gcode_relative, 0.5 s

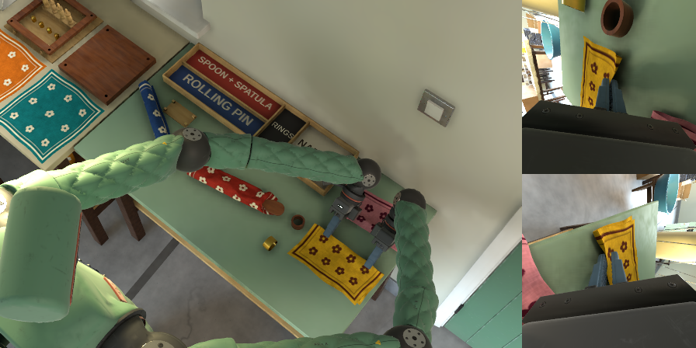R 729 -382 21, -72 0 -69, -69 0 72, 11. L 729 -235 23, -71 0 -70, 70 0 -71, 3. Base. Camera 16 -562 1809, 36 30 -88, 64 -77 0

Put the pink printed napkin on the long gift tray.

T1 G91 G1 X4.1 Y0.1 Z4.1 A0.2 B-0.2 C0.0 S18.1
T2 G91 G1 X4.4 Y-0.2 Z3.9 A-0.1 B0.0 C0.0 S18.5
